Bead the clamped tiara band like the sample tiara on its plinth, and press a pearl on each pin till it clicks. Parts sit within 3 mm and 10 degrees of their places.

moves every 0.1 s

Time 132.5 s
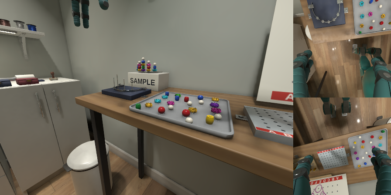C516 R541469284500600500430500571126t500425646i512574647m488574647e594425232 L464470329499600500571500429126t500575645i512426647m488426647e398442320

hold
B495500500
B482500500
B469500500
B463500500
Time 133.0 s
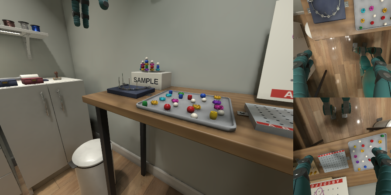C516 R545470284500600500430500571126t500425646i512574647m488574647e598426232 L469470330499600500571500429126t500575645i512426647m488426647e402442320

B470500500
B485500500
hold
hold
hold
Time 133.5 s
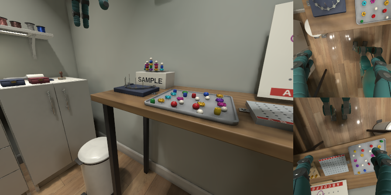C516 R542473286500600500429500571126t500425646i512574647m488574647e595429234 L465473331499600500571500430126t500575645i512426647m488426647e398445321

hold
hold
hold
hold
hold
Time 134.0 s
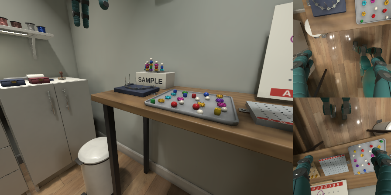C516 R542472286500600500429500571126t500425646i512574647m488574647e595429235 L465473330499600500571500430126t500575645i512426647m488426647e398445321

hold
hold
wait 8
L503501501t500492500i500508500m500508500
L505501502t500488500i500512500m500512500
L504501501t500489500i500511500m500511500
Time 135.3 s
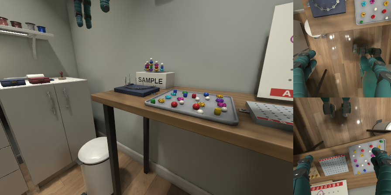C516 R542472286500600500429500571126t500425646i512574647m488574647e595429235 L466473331499600500571501430112t500566646i512436647m488436647e399445322

Lt500492500i500511500m500511500
Lt500493500i500511500m500511500
Lt500494500i500511500m500511500
Lt500494500i500511500m500511500
Lt500494499i500511496m500511496
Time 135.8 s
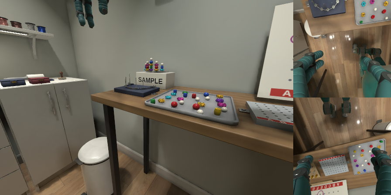C516 R542472286500600500429500571126t500425646i512574647m488574647e595429235 L466473331499600500571500430086t500555646i512452647m488452647e400445323

Lt500493499i500511492m500511492
Lt500492499i500513485m500513485
L500500501500499500500t500491497i500512488m500512488
L500500501500498500500t500490493i500511492m500511492e500503502
L500501501500497500500t500490490i500510497m500510497e500504502
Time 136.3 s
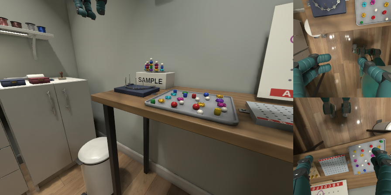C516 R542472286500600500429500571126t500425646i512574647m488574647e595429235 L466474331499600500572500431052t500541641i512472631m488472631e400446323

L500502502500495499500t500488487i500506499m500506499e499503500
L499503503499494499500t500490491i500505500m500505500
L499503503499493499500t500492495i500504500m500504500e498506501
L500504504499491499500t500494499
L500505505499490499500t500495500i500502500m500502500e499505501
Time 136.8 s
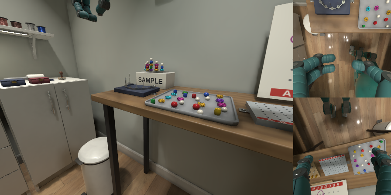C516 R542472286500600500429500571126t500425646i512574647m488574647e595429235 L466475333501600498581498442030t500527629i512479631m488479631e399448323

L500506505499489499500t500496500i500500499m500500499e497508501
L500506505499488498500t500495499i500502499m500502499e498508501
L500506506499487498500t500496500i500501500m500501500e499509502
L501507506498487498500t500497499i500503500m500503500e499509502
L502509506498486498500t500494497i500506498m500506498e499510502
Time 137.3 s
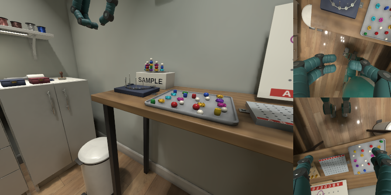C516 R542473286500600500429500571126t500425646i512574647m488574647e595429235 L467479336505600496593494463022t500521629i512482630m488482630e398453324

L502509507498484498500t500500501i500499500m500499500e500511503
L503510507497484498500t500501501e501512504
L504511507497484498500e501512504
L504511508497483499500e502513505
L506511508496482499500t500501500e503513506
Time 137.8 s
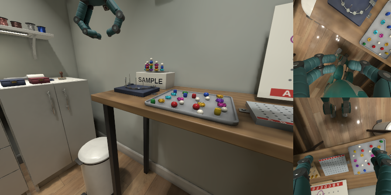C516 R542472286500600500429500571126t500425646i512574647m488574647e595429235 L468485339510599493599490491023t500520629i512480630m488480630e399459326

L507513507495482499500e505514507
L509513507496482499500e505514507
L510513507496482499500e506513507
L511513507495482499500e507515508
L512514506495482500500e509514509
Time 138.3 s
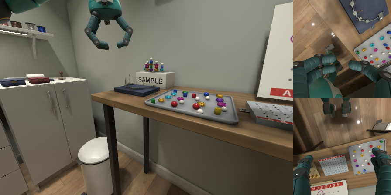C516 R542472286500600500429500571126t500425646i512574647m488574647e595429235 L474492344515598488595489530024t500521629i512480630m488480630e402467330

L514514506495482500500e511514510
L516513505495483501500e512513511
L517513504495483501500e513511511
Re500500500 L518512504495483502500e514510510
Re500500500 L519512504495483502500e516509511
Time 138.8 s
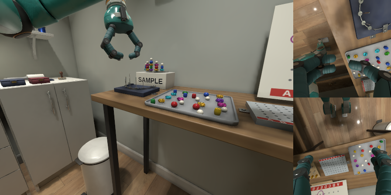C516 R542472286500600500429500571126t500425646i512574647m488574647e595429235 L484500346516597483580497560024t500521629i512480630m488480630e409473336

Re500500500 L520511503496484502500e516508511
L520511501496485503500e518508511
L521509501497485503500e519506511
L521508501498485503500e518504510
L521508501498485504500e519502510
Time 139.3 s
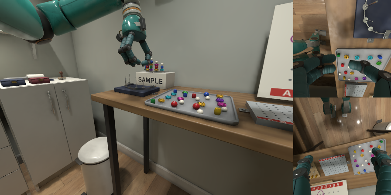C516 R542472286500600500429500571126t500425646i512574647m488574647e595429235 L494505347515597482562505579024t500521629i512480630m488480630e418476342

L520506500498486504500
L520505500499487504500
L519505500500487504500e519496508
L518504500500487504500e518493507
L517503500501487504500e515493506
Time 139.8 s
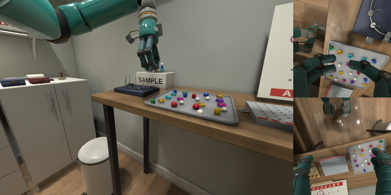C516 R542472286500600500429500571126t500425646i512574647m488574647e595429235 L506508347510598484536511592024t500521629i512480630m488480630e429475347

L516502500501488504500e517493506
L515501500502489504500e514492505
L513500500502489503500e514491504
L512500500502489503500e511489503
L511500501503490503500e512490503
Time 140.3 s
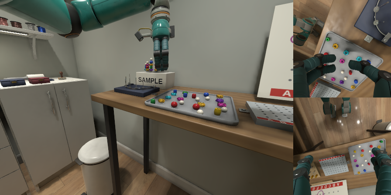C516 R542472286500600500429500571126t500425646i512574647m488574647e595429235 L514509347506599490515509598024t500521629i512480630m488480630e437470349

L510499501503491503500e513492503
L509500501503491503500e509491502
L507499501503492502500e508490501
L506498501503493501500e507493501
L506500501502494502500e507494502
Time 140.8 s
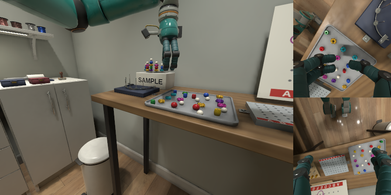C516 R542473286500600500429500571126t500425646i512574647m488574647e595429235 L518509347502600496500504600024t500521629i512480630m488480630e443466351

L505498502502494502500e507492501
L504497502502495501500e504494500
L503499501502496500500e503495501
L502501501502497500500
L501499501501498501500
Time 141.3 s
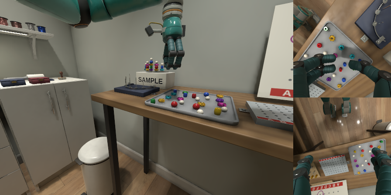C516 R542472286500600500429500571126t500425646i512574647m488574647e595429235 L520507349500600500492500600024t500521629i512480630m488480630e446463351

hold
hold
hold
L505509507500499500500
L511519516500497500500
L515528522500496500500
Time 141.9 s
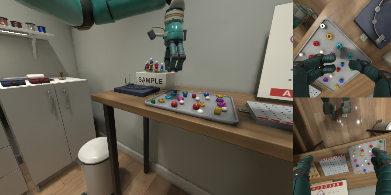C516 R542472286500600500429500571126t500425646i512574647m488574647e595429235 L522511352500600500489500599024t500521629i512480630m488480630e448465352

L515534524501496500500
L512532518501497499500
L507525511
L503513505500499500500
L501504501
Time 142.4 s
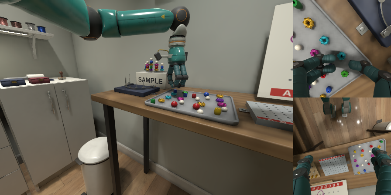C516 R542472286500600500429500571126t500425646i512574647m488574647e595429235 L527525360500600500484500599024t500521629i512480630m488480630e453472352

L500500500
hold
L500501500
L500508500
L501515500
L500517500
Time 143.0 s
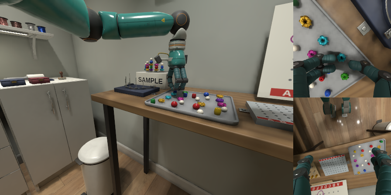C516 R542472286500600500429500571126t500425646i512574647m488574647e595429235 L527528360500600500484500599024t500521629i512480630m488480630e453473352

L500515500501500499500
L500511500
L500508500500500500500
hold
L500502500i500500501m500500501
Lt500496501i500503501m500503501
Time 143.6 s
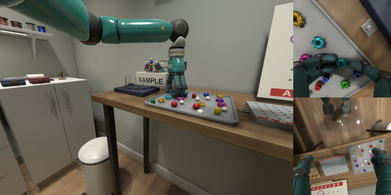C516 R542472286500600500429500571126t500425646i512574647m488574647e595429235 L528534360500600500484500599024t500521629i512480630m488480630e453475352

Lt500495501i500504501m500504501
Li500504501m500504501
Lt500497500i500504500m500505500
Lt500502500i500500501m500502500
Lt500500499i500501500
